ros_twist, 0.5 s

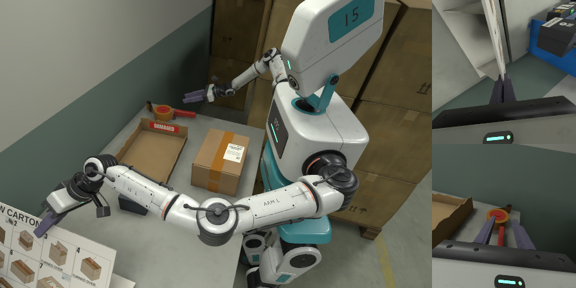R 453 -687 135, 92 -12 -38, -13 -99 0, 50. L 785 260 248, 64 20 -74, 32 81 49, 3. Base. Camera 409 682 911, -9 -78 -62, -99 3 10

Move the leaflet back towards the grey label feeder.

right_twist: {linear: {x: -0.001, y: 0.000, z: -0.001}, angular: {x: 0.00, y: 0.00, z: 0.00}}
right_gripper: {position: 0.050}
left_twist: {linear: {x: -0.174, y: -0.066, z: 0.120}, angular: {x: -0.15, y: 0.18, z: 0.75}}
left_gripper: {position: 0.003}
cmd_vel: {linear: {x: 0.000, y: 0.000}, angular: {z: 0.000}}
